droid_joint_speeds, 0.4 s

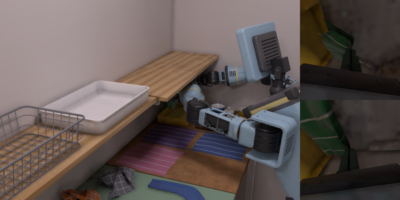R joints 139 34 -116 67 -135 24 -19, 843 -279 175, 94 8 -34, 34 2 94, 2. L joints 127 0 -92 58 -147 40 -17, 786 -95 175, 88 -35 -33, 35 0 94, 2. Torso joints 295. Base. Camera -436 1552 842, 61 -72 -33, -76 -65 0

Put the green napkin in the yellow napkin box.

[0.01, -0.07, -0.11, -0.10, 0.27, -0.06, -0.17, 0.97, -0.01, -0.04, -0.06, -0.11, 0.16, -0.08, -0.08, 0.97, 0.007, 0.000, 0.000, 0.000]
